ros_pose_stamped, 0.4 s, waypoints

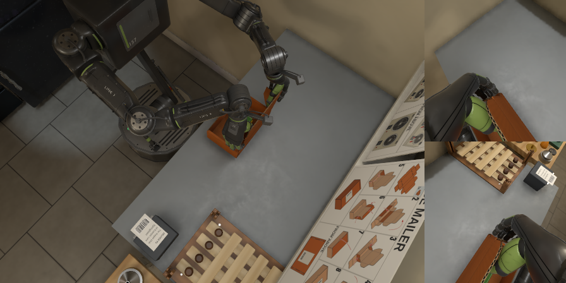R 603 -14 1012, 14 47 -87, 18 -88 -44, 54, tips 15 12 125, 21 81 125, 4 82 126, -13 83 122, -28 82 110. L 594 168 1005, 18 -46 -87, -11 -89 44, 53, tips 16 -13 125, 21 -80 126, 4 -82 125, -13 -83 122, -28 -81 110. Base. Camera 721 -373 1982, -19 26 -95, 76 65 3
right_pose: {position: {x: 0.6028, y: -0.0140, z: 1.0118}, orientation: {x: -0.965, y: -0.071, z: -0.091, w: 0.237}}
right_gripper: {position: 0.0542}
right_thumb: {thumb_x: 0.0153, thumb_y: 0.0125, thumb_z: 0.1247}
right_index: {index_x: 0.0207, index_y: 0.0812, index_z: 0.1251}
right_middle: {middle_x: 0.0039, middle_y: 0.0822, middle_z: 0.1257}
right_ring: {ring_x: -0.0126, ring_y: 0.0831, ring_z: 0.1220}
right_little: {little_x: -0.0278, little_y: 0.0821, little_z: 0.1096}
left_pose: {position: {x: 0.5941, y: 0.1675, z: 1.0046}, orientation: {x: 0.967, y: -0.035, z: 0.099, w: 0.233}}
left_gripper: {position: 0.0528}
left_thumb: {thumb_x: 0.0156, thumb_y: -0.0134, thumb_z: 0.1249}
left_index: {index_x: 0.0214, index_y: -0.0803, index_z: 0.1256}
left_middle: {middle_x: 0.0040, middle_y: -0.0822, middle_z: 0.1254}
left_ring: {ring_x: -0.0126, ring_y: -0.0831, ring_z: 0.1218}
left_little: {little_x: -0.0280, little_y: -0.0814, little_z: 0.1098}
base: {forward: 0.0000, left: 0.0000, turn_left: 0.000}

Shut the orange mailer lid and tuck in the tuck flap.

right_pose: {position: {x: 0.5964, y: -0.0396, z: 1.0819}, orientation: {x: -0.964, y: -0.074, z: -0.091, w: 0.239}}
right_gripper: {position: 0.0509}
right_thumb: {thumb_x: 0.0147, thumb_y: 0.0137, thumb_z: 0.1247}
right_index: {index_x: 0.0207, index_y: 0.0807, index_z: 0.1251}
right_middle: {middle_x: 0.0040, middle_y: 0.0800, middle_z: 0.1257}
right_ring: {ring_x: -0.0125, ring_y: 0.0797, ring_z: 0.1221}
right_little: {little_x: -0.0277, little_y: 0.0832, little_z: 0.1094}
left_pose: {position: {x: 0.5865, y: 0.1929, z: 1.0742}, orientation: {x: 0.966, y: -0.037, z: 0.099, w: 0.236}}
left_gripper: {position: 0.0515}
left_thumb: {thumb_x: 0.0151, thumb_y: -0.0134, thumb_z: 0.1248}
left_index: {index_x: 0.0213, index_y: -0.0798, index_z: 0.1256}
left_middle: {middle_x: 0.0040, middle_y: -0.0806, middle_z: 0.1254}
left_ring: {ring_x: -0.0125, ring_y: -0.0798, ring_z: 0.1217}
left_little: {little_x: -0.0273, little_y: -0.0831, little_z: 0.1088}
base: {forward: 0.0000, left: 0.0002, turn_left: 0.000}
